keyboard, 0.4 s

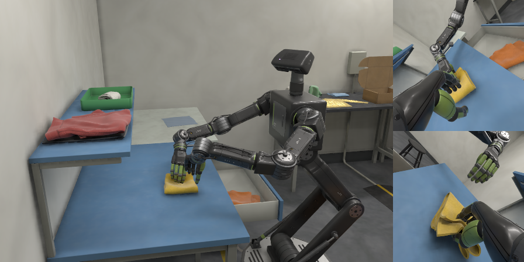R -84 731 1472, -13 95 -27, 13 -26 -96, 19, tips 15 30 124, 21 64 125, 4 65 125, -13 61 122, -28 63 109. L -9 637 1311, -15 98 12, 9 14 -99, 46, tips 15 -16 124, 21 -78 125, 4 -77 126, -13 -78 121, -28 -80 110. Base. Camera 1574, 0 31 95, 100 1 0

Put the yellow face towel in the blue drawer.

R> r3 s2 i1 e1 x15 thumb 1 14 -4 index 0 -8 -3 middle 0 -4 -1 ring 0 -4 0 little 0 -4 0
